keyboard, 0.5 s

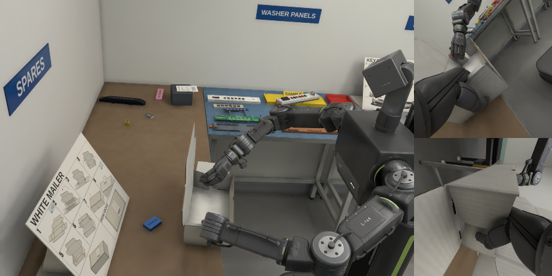R 64 864 1139, -81 59 5, -6 1 -100, 0, tips 16 36 102, 19 47 103, 7 45 102, -10 64 102, -23 65 91. L 97 883 857, 0 99 10, -5 10 -99, 4, tips 13 -34 102, 17 -50 104, 3 -52 104, -10 -52 102, -23 -55 91. Base. Camera 1709, 4 51 86, 100 -8 0

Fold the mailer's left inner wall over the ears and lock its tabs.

L> d1 r1 s1 i6 x4 thumb 0 -1 0 index 1 0 0 ring 0 2 -1
